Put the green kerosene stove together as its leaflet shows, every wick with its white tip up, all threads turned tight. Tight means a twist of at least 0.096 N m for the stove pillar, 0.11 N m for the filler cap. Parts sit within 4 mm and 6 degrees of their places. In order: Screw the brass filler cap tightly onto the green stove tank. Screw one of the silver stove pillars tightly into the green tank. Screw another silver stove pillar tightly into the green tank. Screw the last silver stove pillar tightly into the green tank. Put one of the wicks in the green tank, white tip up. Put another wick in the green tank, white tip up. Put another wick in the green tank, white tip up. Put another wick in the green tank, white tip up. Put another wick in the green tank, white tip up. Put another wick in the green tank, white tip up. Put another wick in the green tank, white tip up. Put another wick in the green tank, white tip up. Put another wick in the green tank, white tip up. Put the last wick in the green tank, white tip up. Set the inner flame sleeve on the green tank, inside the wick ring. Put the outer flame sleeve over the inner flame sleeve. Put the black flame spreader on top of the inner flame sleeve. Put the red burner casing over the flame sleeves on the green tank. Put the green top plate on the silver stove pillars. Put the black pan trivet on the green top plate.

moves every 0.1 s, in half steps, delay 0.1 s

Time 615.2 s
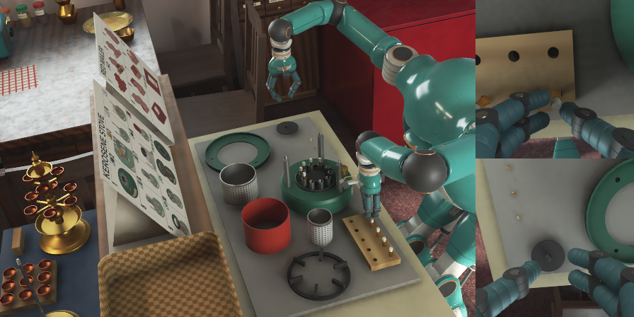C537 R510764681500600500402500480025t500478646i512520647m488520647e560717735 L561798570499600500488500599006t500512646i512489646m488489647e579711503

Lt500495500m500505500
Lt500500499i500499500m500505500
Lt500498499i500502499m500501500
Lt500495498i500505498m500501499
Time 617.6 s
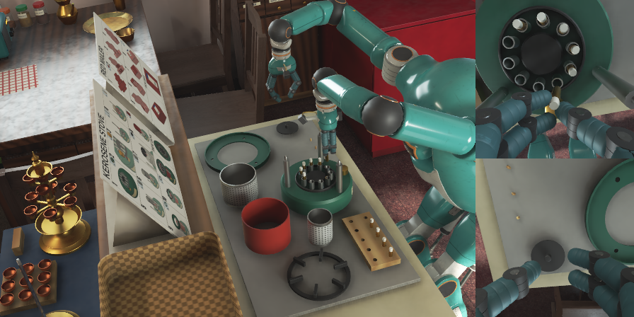C537 R510764681500600500402500480025t500478646i512520647m488520647e560717735 L538774611501600500503500600000t500509646i512489647m488495646e563700542

hold
hold
L500510500
L500520500
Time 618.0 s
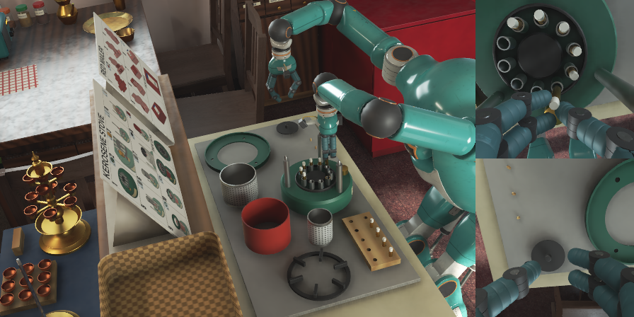C537 R510763681500600500402500480025t500478646i512520647m488520647e560717735 L538775611500600500503500600000t500509646i512489647m488495646e562701542

L502526500
L502526502
L502524504
L504522506
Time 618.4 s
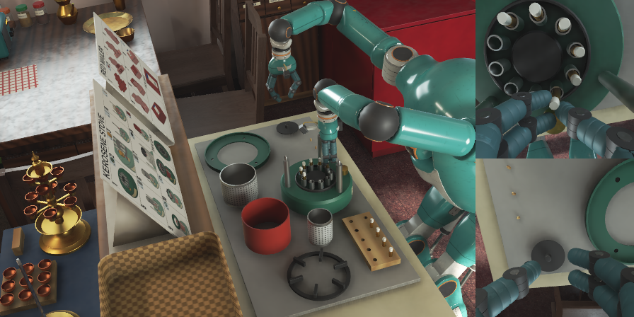C537 R510764681500600500402500480025t500478646i512520647m488520647e560717735 L538781612500600500503500600000t500509646i512489647m488495646e561704543

L504514504
hold
hold
Lt500498499i500504499
L500498500t500499500i500501500
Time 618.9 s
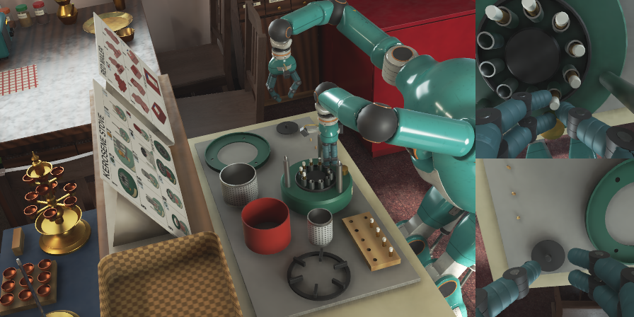C537 R510764681500600500402500480025t500478646i512520647m488520647e560717735 L539783612500600500503500600000t500509646i512489647m488495646e560705543

L500496500t500501500i500499500m500499500
L500492500t500502500i500498500m500497500
L498474500t500503500i500497500m500496500
L498450500t500504500i500496500m500495500
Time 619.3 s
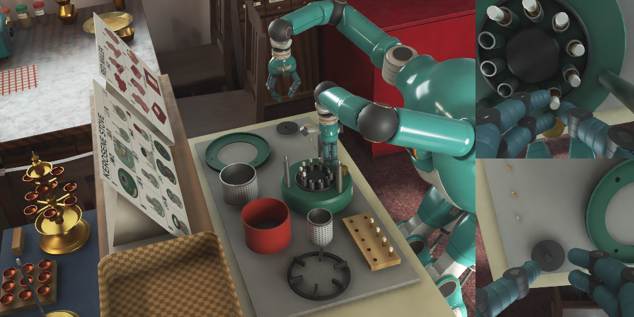C537 R510764681500600500402500480025t500478646i512520647m488520647e560717735 L539781612500600500503500600004t500511646i512487647m488493646e561703543

L500418498500496500500t500505500m500494501
L505396490500494500500i500499500m500495501e529450490
L519406459500494500500m500496501e539450461
L536434426498494500500e545462429
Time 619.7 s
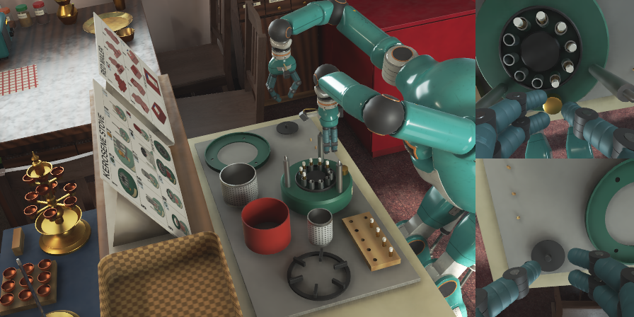C537 R510764681500600500402500480025t500478646i512520647m488520647e560717735 L539762610500600501500499600013t500516646i512485647m488487646e567694538

L547480405498494500500e545484409
L552518398500496500500e546504399
L552536394500496500500e552514396
L550538394500496498500e558522400
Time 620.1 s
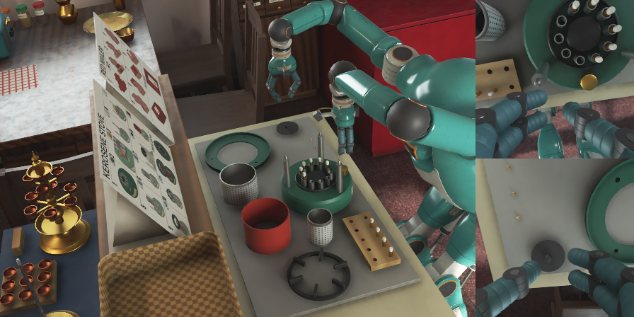C537 R510764681500600500402500480025t500478646i512520647m488520647e560717735 L550760589499600500496499600014t500516646i512485647m488486647e578693517

L550542395498494498500e563526407
L550552399498494500500e565534415
L540572421500494500500e549540434
L528596442500494498500e526544454
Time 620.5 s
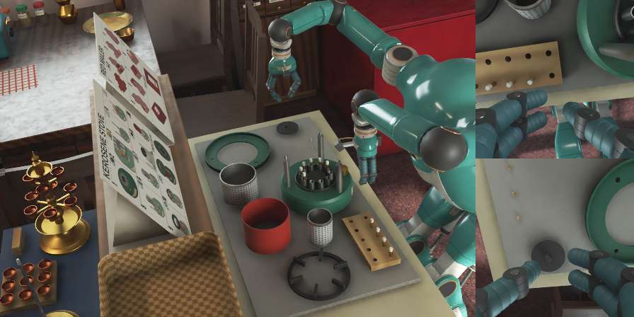C537 R510763681500600500402500480025t500478646i512520647m488520647e560717735 L561771567499600500492499600014t500516646i512485647m488486647e592701498

L517606467498496498500
L505602488498496500500
L500578500
L500552502
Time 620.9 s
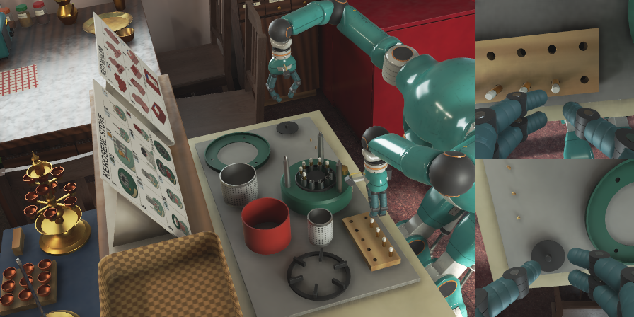C537 R510764681500600500402500480025t500478646i512520647m488520647e560717735 L564793561500600500488500599014t500516646i512485647m488486647e588711495

L500526500
hold
hold
Lt500495500i500506500m500504500
Lt500494500m500505500
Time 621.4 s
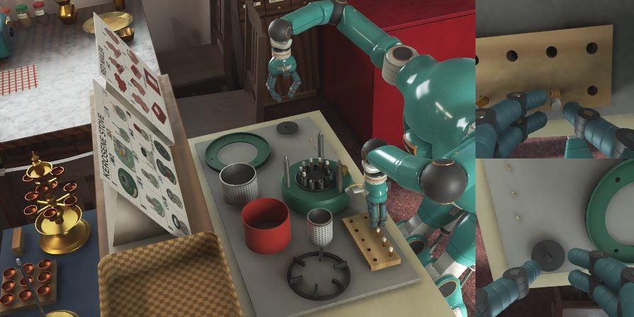C537 R510764681500600500402500480025t500478646i512520647m488520647e560717735 L564798561500600500488500599014t500516646i512485647m488486647e587713495

Lt500494500i500507500m500505500
Lt500494500i500507500m500506500
Lt500499499i500502499m500506500
Lt500497498i500504498m500501499
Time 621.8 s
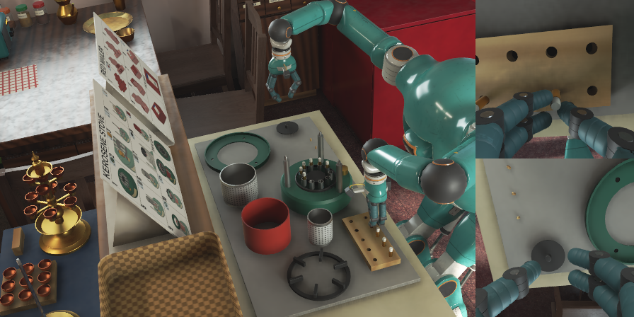C537 R510764681500600500402500480025t500478646i512520647m488520647e560717735 L564798561500600500488500599002t500510647i512490648m488492647e587713495

Lt500494497i500506497m500501498
hold
L500496500
L500478500500502500500
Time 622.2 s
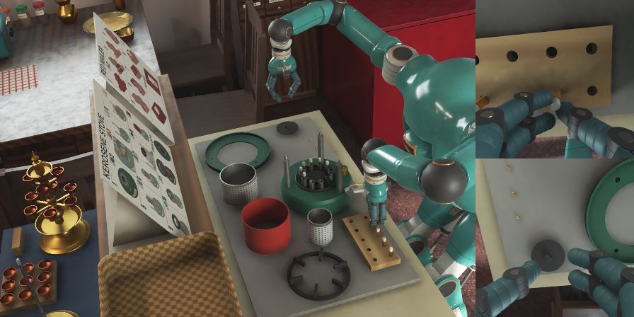C537 R510764681500600500402500480025t500478646i512520647m488520647e560717735 L564798561500600500488500599000t500509645i512490648m488494645e587712495

L500454500500506500500e518470499
L500422500500512500500e530458498
L498398502500516500500e537456495
L493388510500518500500e526456506
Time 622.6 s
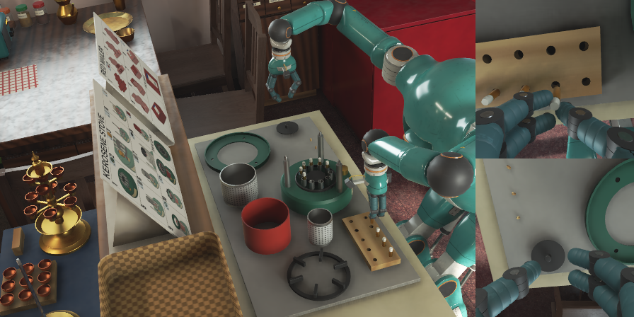C537 R510764681500600500402500480025t500478646i512520647m488520647e560717735 L563785561500600500495500600000t500509645i512490648m488494645e593705495

L488388523500520500500e511454519
L474402548500522498500e479458541
L458418571500522498500e453460563
L449440586500520500500e438466580
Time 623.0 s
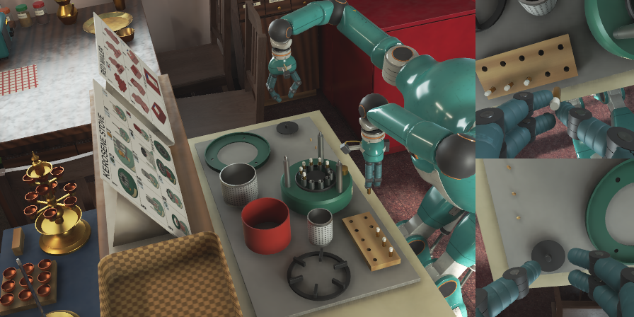C537 R510764681500600500402500480025t500478646i512520647m488520647e560717735 L559761569500600500511500599000t500509645i512490648m488494645e589695503

L447454596500520500500e433476589
L444460600500520500500e435482595
L444470598500520500500e443490596
L447502594502522500500e445504590
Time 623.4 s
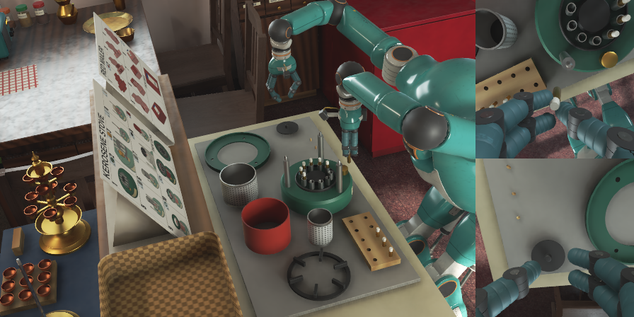C537 R510764681500600500402500480025t500478646i512520647m488520647e560717735 L546750592500600500528500596000t500509645i512490648m488494645e575691524

L454542581502526500500
L470580548502524502500
L489604517502520502500
L500592502502514502500
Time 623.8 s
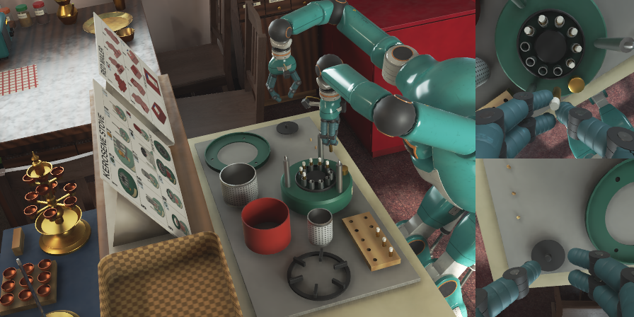C537 R510764681500600500402500480025t500478646i512520647m488520647e560717735 L539763604500600500543500590000t500509645i512490648m488494645e565699535

L502564500500510502500t500496499e488524501
L500532500
L500510500500502500500
hold
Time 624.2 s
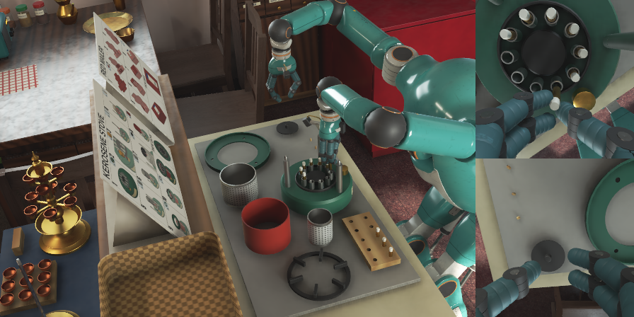C537 R510764681500600500402500480025t500478646i512520647m488520647e560717735 L539774604500600500548500587000t500509646i512490648m488494645e563703535

hold
L500510500
L500520500
L500524500
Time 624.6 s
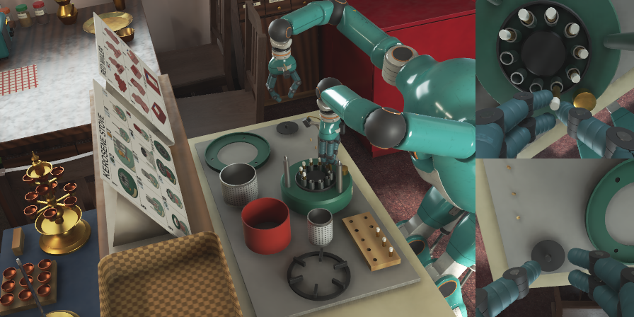C537 R510764681500600500402500480025t500478646i512520647m488520647e560717735 L539776604500600500549500587000t500509646i512490648m488494645e563704535

L500524502
L502526502
L506524502
L504514500
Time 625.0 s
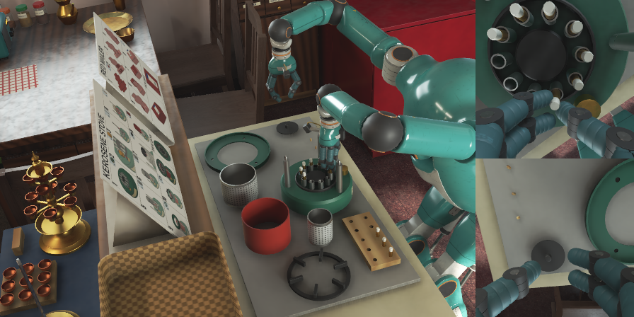C537 R510764681500600500402500480025t500478646i512520647m488520647e560717735 L540782605500600500549500587000t500509646i512490648m488494645e562706535

hold
hold
hold
L500498500t500498499i500503499
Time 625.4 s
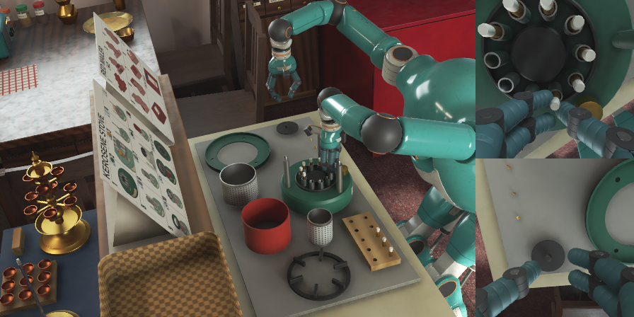C537 R510764681500600500402500480025t500478646i512520647m488520647e560717735 L540783605500600500549500587000t500509646i512490648m488494645e561707535

Lt500499500i500501500
L500496500t500502500i500499500m500498500
L500492500t500503500i500497500m500497500
L500476500500496500500t500504499i500496499m500495500
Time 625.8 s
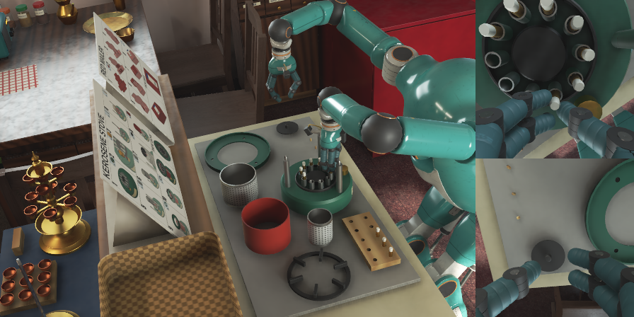C537 R510764681500600500402500480025t500478646i512520647m488520647e560717735 L540782605500600500549500587004t500511646i512488648m488493645e562706535

L500452500500492500500t500506499i500495499m500494500
L500420498500486500500t500504500i500497499m500495501e522456498
L503398490500480500500t500502500m500496501e531446492
L519408463500476500500e541452465
